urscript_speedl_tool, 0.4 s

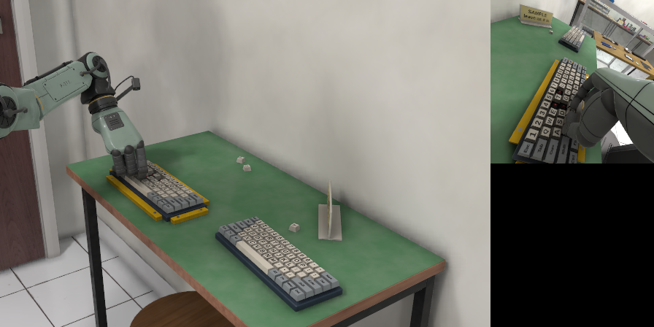R -241 625 1329, 15 99 8, 47 0 -88, 2, tips 23 40 129, 24 68 131, 8 54 76, -13 52 68. Base. Camera 650, 0 41 91, 100 -1 0

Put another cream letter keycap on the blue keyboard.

speedl(in_tool([0.000, 0.000, 0.000, 0.00, 0.00, 0.00]), a=5)
rq_move(246)
set_thumb([-0.002, -0.020, 0.005])
set_index([-0.002, 0.015, 0.005])
set_middle([0.000, -0.003, 0.003])
set_ring([0.000, 0.000, 0.000])
set_base([0.000, 0.000, 0.000])
